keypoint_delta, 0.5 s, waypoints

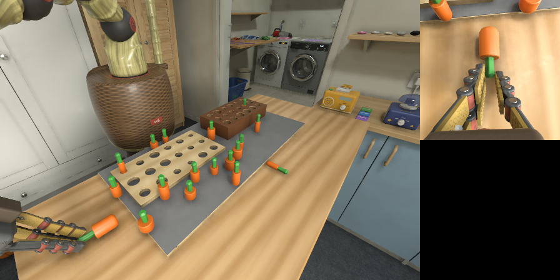R -296 390 212, 36 87 34, 69 -1 -72, 14. Camera 419, -1 55 83, 100 2 0

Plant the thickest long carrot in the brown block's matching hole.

R524402530489517463467517482
